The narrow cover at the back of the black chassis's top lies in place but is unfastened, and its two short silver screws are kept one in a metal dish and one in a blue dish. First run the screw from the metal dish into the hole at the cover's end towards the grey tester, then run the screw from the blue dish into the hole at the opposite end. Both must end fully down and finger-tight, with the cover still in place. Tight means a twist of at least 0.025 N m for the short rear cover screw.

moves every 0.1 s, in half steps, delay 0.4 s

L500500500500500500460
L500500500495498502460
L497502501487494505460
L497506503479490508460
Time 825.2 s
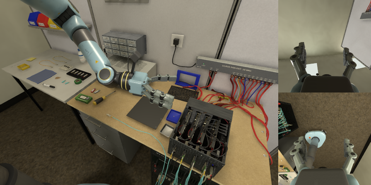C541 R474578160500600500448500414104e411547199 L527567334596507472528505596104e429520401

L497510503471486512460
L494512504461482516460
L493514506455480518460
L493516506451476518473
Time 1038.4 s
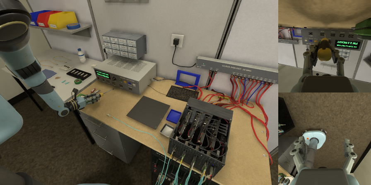C541 R473614161495600503448499414104e410575199 L419648425566521572426501568031e382558373

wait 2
L499510502499502502500
L502520505495502507500
L507528505492500508500
L508528506491498507500
L505524504493500506500
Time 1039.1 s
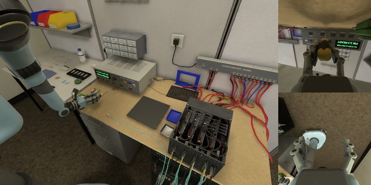C541 R473614161495600503448499414104e410575199 L419648425566521572426501568031e382558373

L501518503
L500518500
L500518500
L500516500
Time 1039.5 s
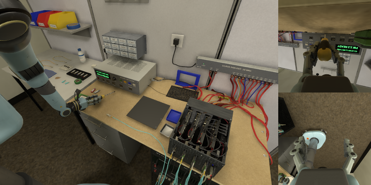C541 R473614161495600503448499414104e410575199 L420654426565527570427501568031e385560373

L500514500
L500512500
L500510500
L500508500
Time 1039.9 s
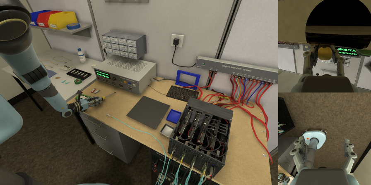C541 R473614161495600503448499414104e410575199 L420657426566528570427501568031e388564371

L500506500
L499504502
hold
hold
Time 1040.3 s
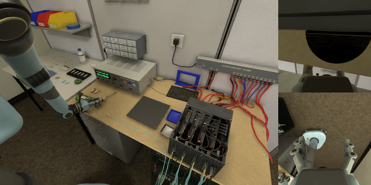C541 R473614161495600503448499414104e410575199 L420660426565528570427501568031e390567369

L503502499499498502517
L500504500
hold
hold
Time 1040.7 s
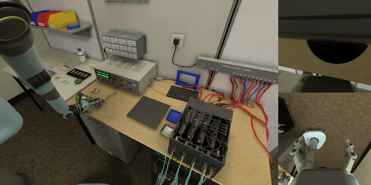C541 R473614161495600503448499414104e410575199 L420661426566528570427501568031e391567368

L497492497
L494480493
L485468485
L477458473500502500540
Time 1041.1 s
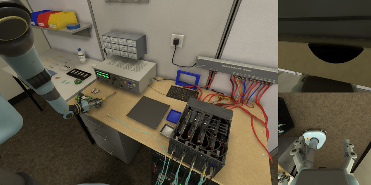C541 R473614161495600503448499414104e410575199 L420661426565529570426500568048e391568368

L468454458501502498540
L463458443501500498540
L461470433500500500540
L464480437500502500529
